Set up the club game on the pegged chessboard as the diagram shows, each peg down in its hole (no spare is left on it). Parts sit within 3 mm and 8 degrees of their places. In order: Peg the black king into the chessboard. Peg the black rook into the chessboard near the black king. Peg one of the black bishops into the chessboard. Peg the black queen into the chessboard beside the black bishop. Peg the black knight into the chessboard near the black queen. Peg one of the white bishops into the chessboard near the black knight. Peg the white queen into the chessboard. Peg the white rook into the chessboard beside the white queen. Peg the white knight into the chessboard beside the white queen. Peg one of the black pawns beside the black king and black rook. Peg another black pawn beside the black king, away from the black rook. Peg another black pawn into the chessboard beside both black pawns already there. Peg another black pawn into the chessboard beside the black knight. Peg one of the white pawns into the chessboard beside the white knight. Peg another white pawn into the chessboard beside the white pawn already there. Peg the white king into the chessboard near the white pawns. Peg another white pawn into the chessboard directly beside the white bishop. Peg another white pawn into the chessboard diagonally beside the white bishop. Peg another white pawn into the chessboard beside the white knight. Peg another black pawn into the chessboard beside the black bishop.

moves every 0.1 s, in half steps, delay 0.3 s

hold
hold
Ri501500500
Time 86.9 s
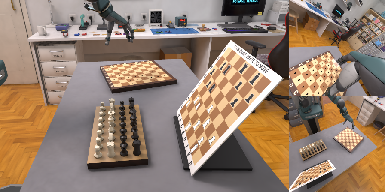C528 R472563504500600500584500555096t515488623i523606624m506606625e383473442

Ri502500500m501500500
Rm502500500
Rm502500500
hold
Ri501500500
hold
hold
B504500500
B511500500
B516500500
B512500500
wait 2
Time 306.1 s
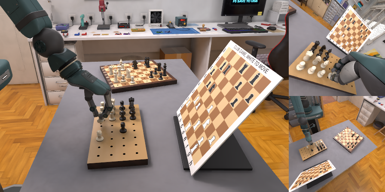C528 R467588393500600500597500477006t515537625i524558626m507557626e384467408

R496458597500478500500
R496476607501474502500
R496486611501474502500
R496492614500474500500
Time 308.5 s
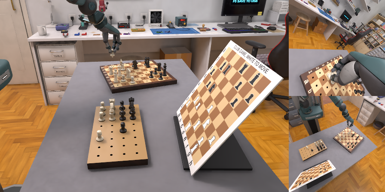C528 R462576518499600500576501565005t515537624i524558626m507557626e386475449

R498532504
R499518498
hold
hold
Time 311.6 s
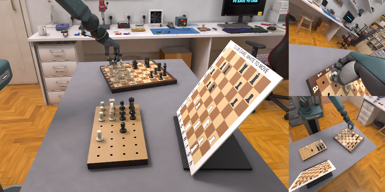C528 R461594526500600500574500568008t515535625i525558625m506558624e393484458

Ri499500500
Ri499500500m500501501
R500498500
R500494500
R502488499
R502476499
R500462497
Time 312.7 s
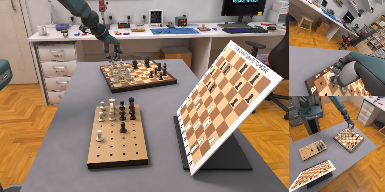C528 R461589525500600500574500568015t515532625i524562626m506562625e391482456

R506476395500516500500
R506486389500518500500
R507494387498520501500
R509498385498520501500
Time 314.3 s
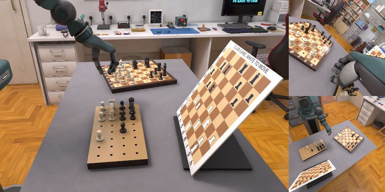C528 R465575443500600501598500518013t515533625i524561626m506561625e374463421

R508500381499526498500
R506500382500526500500
R506502382498526501500
R506504382498526501500
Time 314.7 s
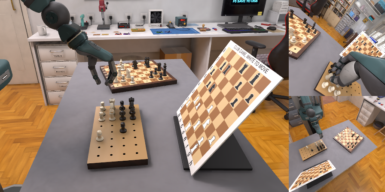C528 R466575419500600500600500499013t515533625i524561626m506561625e373462416

R507510384500524500500
R508514391499522498500
R504522413499518498500
R502526437499512498500
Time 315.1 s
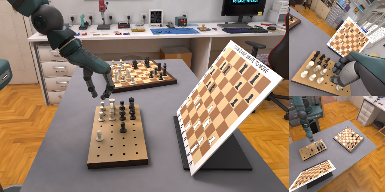C528 R467575399500600500598500482013t515533625i524561626m506561625e375463411

R501530464498506501500
R503526483
R500516493
hold
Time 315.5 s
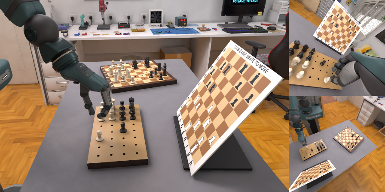C528 R468580378500600500594500466013t515533625i524561626m506561625e380465405

hold
hold
R503516500
R502530503
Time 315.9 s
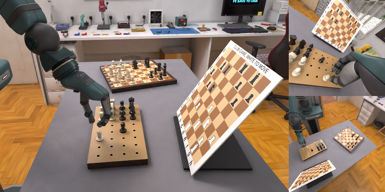C528 R468584376500600500594500466013t515533625i524561626m506561625e383467404

R501536502
R500532500
R500528500
R500522500
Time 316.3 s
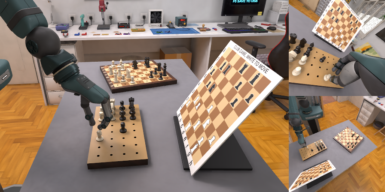C528 R468587376500600500594500466013t515533625i524561626m506561625e385468403

R500512500
R500504500
hold
Rt500506500i500494500m500495500
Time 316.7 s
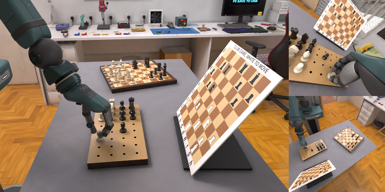C528 R468593376500600500594500466013t515533625i524561626m506561625e389471401

hold
Rt500506500i500494500m500495500
Rt500503499i500498499m500499500
Rt501507498i499497499m500499499
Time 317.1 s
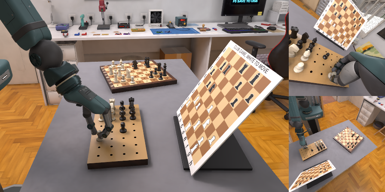C528 R468593376500600500594500466008t515535625i524558626m506558625e390471401

hold
Rt501506498i499497499m500498499
hold
hold
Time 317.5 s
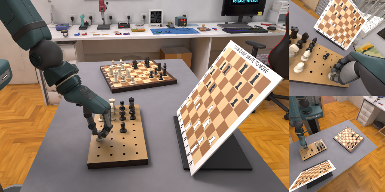C528 R468593376500600500594500466005t515537625i524557626m506557626e390471401

R500488500
R500476500
R500462503
R501450509500498500500
R505436531500494500500
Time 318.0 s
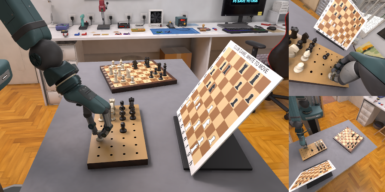C528 R468592376500600500594500466005t515537625i524557626m506557626e389470401

R509430557500488500500
R512442582500482500500
R514460598500478500500
R517478609500476500500
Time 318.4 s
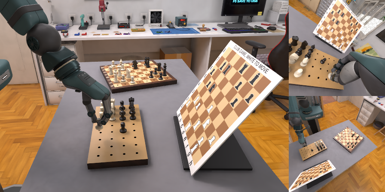C528 R469582379500600500595500468005t515537625i524557626m506557626e382466405

R518488613500474500500
R519494615500474500500
R517498616501476502500
R517502616503476500500
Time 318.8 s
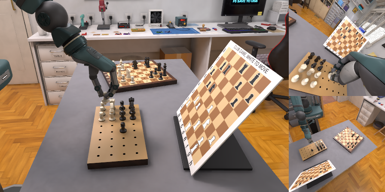C528 R472573398500600500598500483005t515537625i524557626m506557626e376463411

R518502618502476499500
R517502619502476499500
R517500619500476500500
R515502617500476500500
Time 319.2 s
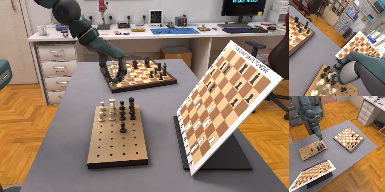C528 R475572421500600500600500501005t515537625i524557626m506557626e378464417

R517502619502478499500
R515502617502480499500
R515500617500480500500
R515502617500480500500
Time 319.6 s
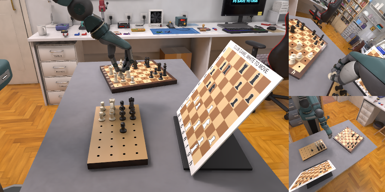C528 R479572445500600499598500519005t515537625i524557626m506557626e383466423

R516504614500480500500
R515510613502482499500
R515518613502484499500
R513534604502486499500
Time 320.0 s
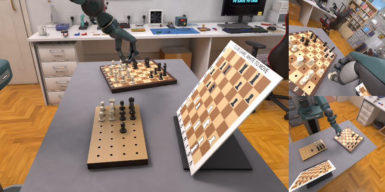C528 R483572469500600500594500534005t515537625i524557626m506557626e388470431

R511548591502486499500
R507558561
R505558534502496499500
R499546513
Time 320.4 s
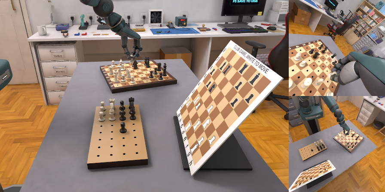C528 R487576491500600500589500545005t515537625i524557626m506557626e396477441

R498532504
R498516501500500500500
R500506500
hold
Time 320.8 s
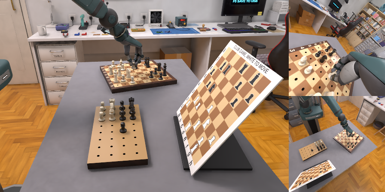C528 R488587500500600500587500549005t515537625i524557626m506557626e402484447

hold
R500502497
R501504494t501504499i499496499m500497499
R499508496
R499510498
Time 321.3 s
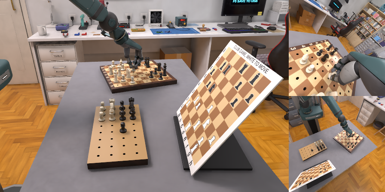C528 R488590500500600500587500549005t515537625i524557626m506557626e402485447

R500510500
R500508500
R499508498
hold
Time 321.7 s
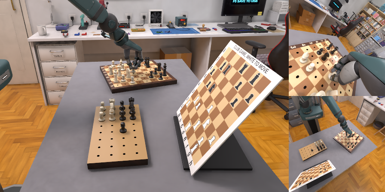C528 R488591500500600500587500549005t515537625i524557626m506557625e403486447

hold
hold
R500506500t501509497i499495498m500497498
R499510498t502512496i499494497m500496497
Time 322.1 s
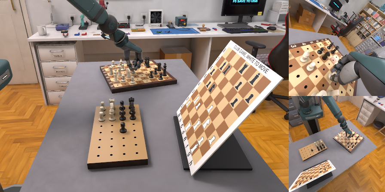C528 R488592500500600500587500549005t515536625i524557626m506556625e403486448

R497512500
R497512500
R500508500
hold
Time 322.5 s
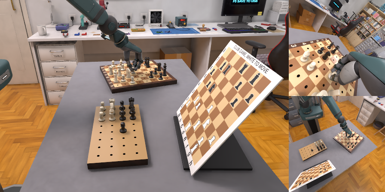C528 R488593500500600500587500549004t515537625i524556626m506556625e403487448

hold
hold
R500504500
R500502500t501508498i499495499m500497500
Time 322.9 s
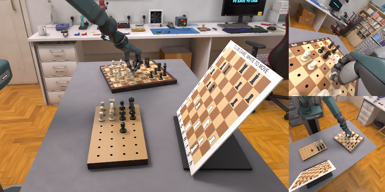C528 R487594500500600500587500549003t515538624i524556625m507556624e404487448

Rt500503500i500498500m500499500
Rt500499500i500501500m500501500
Rt500497499i500503499m500503499
Rt500496499i500505499m500505499
Ri500504500m500504500
Rt500497500
Rm500501501
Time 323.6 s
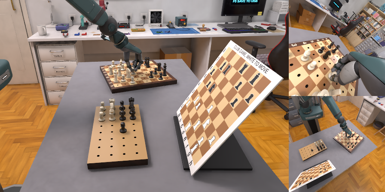C528 R487594500500600500587500549007t515535625i525558625m507557624e404487448

R500498500i499501500
R500494500m500501501
R501488502
R501476502
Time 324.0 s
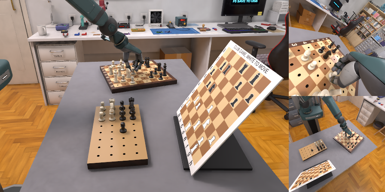C528 R487594500500600500587500549015t515532624i525562625m507561624e404487448

R500460497
R499442481500502500500
R498434460500506500500
R498440430500512500500t501504499i500499500m500498499
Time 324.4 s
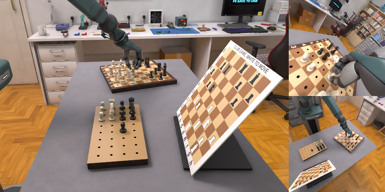C528 R488590500500600500587500549016t515532624i524562625m507562625e403486447

R498458405500516500500t500501500i500498500m500499500
R498474395500516500500t501503500i500499500m500499500
R498486391498518501500t501506498i500498499m500497499
R498494388498520501500t500498500i500501500m500501500
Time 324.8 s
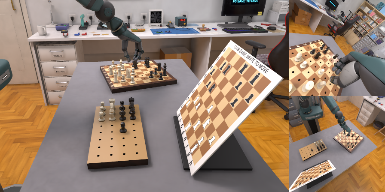C528 R487578489500600500590500544013t515533624i524562625m507561625e397478441

R500498387500520500500t500497501i500500501m500500501
R500500387500520500500m500501501
R499500385498520501500t500499501
R499500385498522501500
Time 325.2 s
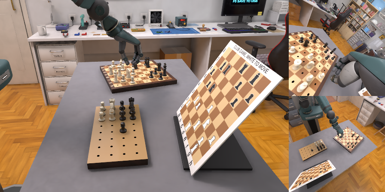C528 R486575466500600500595500531011t515535623i524561625m507561625e392472432

R499500385500522500500
R499500385500522500500
R497500384498522501500
R497500384498522501500
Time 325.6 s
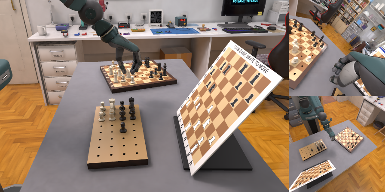C528 R486575443500600501599500516013t515533625i524561626m507561625e389469424

R496500385500522500500
R497502386500524500500
R499504385500522500500
R498510388498522501500
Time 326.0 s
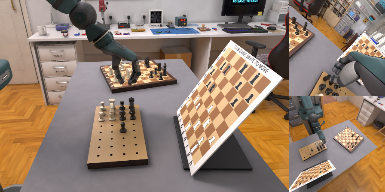C528 R485575420500600500600500499013t515533625i524561626m507561625e387468417

R497516394498520501500
R497522414499516498500
R497526438499512498500
R497528465
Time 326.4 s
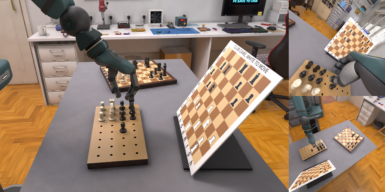C528 R484577397499600501598501482013t515533625i524561626m507561625e387468410

R499526486
R499516496
hold
hold
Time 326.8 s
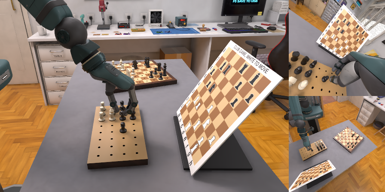C528 R484581386500600500597500475013t515533625i524561626m507561625e391471406

R500500500
R500504500
R501516502
R501528504
R500534503
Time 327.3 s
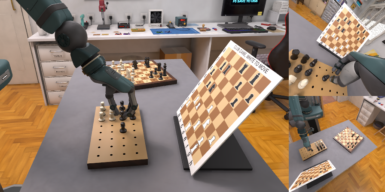C528 R484583386500600500597500475013t515533625i524561626m507561625e392471405

R500534500
R500530500
R500522500
R498512501
